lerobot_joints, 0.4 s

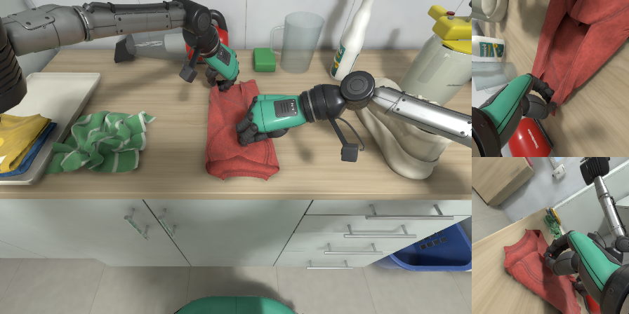R joints 68 54 -74 107 120 -41 -79, 463 -28 918, 26 42 -87, -21 90 37, 0, tips 16 46 122, 23 56 125, 5 50 123, -10 43 56, -22 42 51. L joints 103 15 -112 57 104 -47 -62, 681 58 908, 47 34 -81, -3 93 37, 0, tips 16 -42 123, 24 -56 125, 7 -55 124, -10 -43 56, -22 -42 51. Torso joints 247. Base. Head 0 46. Camera 132 0 1291, 60 0 -80, 0 -100 0
{"right_j1.pos": 68.1, "right_j2.pos": 53.6, "right_j3.pos": -73.9, "right_j4.pos": 106.7, "right_j5.pos": 119.7, "right_j6.pos": -41.2, "right_j7.pos": -79.1, "right_grip.pos": 0, "right_thumb_x.pos": 16.3, "right_thumb_y.pos": 46.0, "right_thumb_z.pos": 121.6, "right_index_x.pos": 23.5, "right_index_y.pos": 56.3, "right_index_z.pos": 125.1, "right_middle_x.pos": 5.3, "right_middle_y.pos": 49.8, "right_middle_z.pos": 122.7, "right_ring_x.pos": -10.0, "right_ring_y.pos": 42.8, "right_ring_z.pos": 55.9, "right_little_x.pos": -21.8, "right_little_y.pos": 41.6, "right_little_z.pos": 50.8, "left_j1.pos": 102.5, "left_j2.pos": 14.6, "left_j3.pos": -111.5, "left_j4.pos": 57.1, "left_j5.pos": 103.6, "left_j6.pos": -47.4, "left_j7.pos": -62.1, "left_grip.pos": 0, "left_thumb_x.pos": 16.0, "left_thumb_y.pos": -42.3, "left_thumb_z.pos": 122.9, "left_index_x.pos": 24.1, "left_index_y.pos": -56.1, "left_index_z.pos": 125.0, "left_middle_x.pos": 6.8, "left_middle_y.pos": -54.8, "left_middle_z.pos": 124.5, "left_ring_x.pos": -10.2, "left_ring_y.pos": -43.2, "left_ring_z.pos": 55.8, "left_little_x.pos": -21.8, "left_little_y.pos": -42.1, "left_little_z.pos": 51.1, "t1.pos": 247.2, "forward.pos": 0.0, "left.pos": 0.0, "turn_left.pos": 0.0, "pan.pos": 0.1, "tilt.pos": 45.9}

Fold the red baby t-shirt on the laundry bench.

{"right_j1.pos": 67.0, "right_j2.pos": 54.7, "right_j3.pos": -72.9, "right_j4.pos": 106.2, "right_j5.pos": 121.0, "right_j6.pos": -42.2, "right_j7.pos": -81.1, "right_grip.pos": 0, "right_thumb_x.pos": 17.6, "right_thumb_y.pos": 56.6, "right_thumb_z.pos": 117.2, "right_index_x.pos": 21.5, "right_index_y.pos": 46.4, "right_index_z.pos": 121.2, "right_middle_x.pos": 5.2, "right_middle_y.pos": 46.1, "right_middle_z.pos": 120.7, "right_ring_x.pos": -10.1, "right_ring_y.pos": 43.1, "right_ring_z.pos": 55.8, "right_little_x.pos": -21.4, "right_little_y.pos": 41.7, "right_little_z.pos": 50.7, "left_j1.pos": 102.5, "left_j2.pos": 14.6, "left_j3.pos": -111.5, "left_j4.pos": 57.0, "left_j5.pos": 103.6, "left_j6.pos": -47.4, "left_j7.pos": -62.1, "left_grip.pos": 0, "left_thumb_x.pos": 17.1, "left_thumb_y.pos": -58.2, "left_thumb_z.pos": 116.0, "left_index_x.pos": 22.2, "left_index_y.pos": -47.5, "left_index_z.pos": 121.9, "left_middle_x.pos": 5.9, "left_middle_y.pos": -47.7, "left_middle_z.pos": 120.4, "left_ring_x.pos": -10.3, "left_ring_y.pos": -43.5, "left_ring_z.pos": 55.6, "left_little_x.pos": -21.0, "left_little_y.pos": -41.3, "left_little_z.pos": 51.2, "t1.pos": 247.2, "forward.pos": -0.1, "left.pos": 0.0, "turn_left.pos": 0.0, "pan.pos": 0.1, "tilt.pos": 45.9}
